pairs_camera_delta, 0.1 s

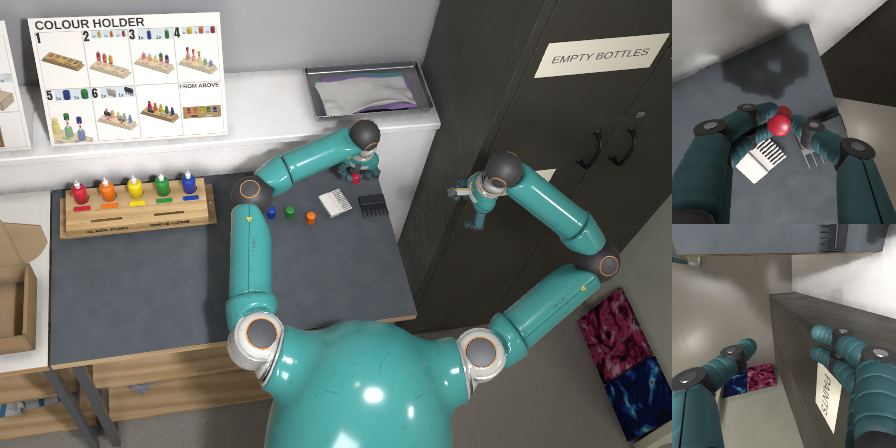R 300 -33 1637, -16 32 93, -16 -94 30, 53, tips 0 -36 145, 12 34 147, -12 34 147. L 57 -128 1855, -4 33 94, 97 26 -5, 10, tips 0 13 143, 12 -14 146, -12 -16 146. Base. Camera 1526, 11 -55 -83

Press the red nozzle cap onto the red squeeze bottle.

R: position x=+0 y=+0 z=+0 grip=+1 thumb thumb_x=+0 thumb_y=+1 thumb_z=+0 index index_x=+0 index_y=+0 index_z=+0 middle middle_x=+0 middle_y=+0 middle_z=+0 | L: position x=-31 y=-4 z=-23 rotation rx=-0.4 ry=-2.4 rz=-2.1 grip=-10 thumb thumb_x=+0 thumb_y=-24 thumb_z=-14 index index_x=+0 index_y=+21 index_z=-10 middle middle_x=+0 middle_y=+24 middle_z=-11 | base forward=+0 left=+0 turn_left=+0.0
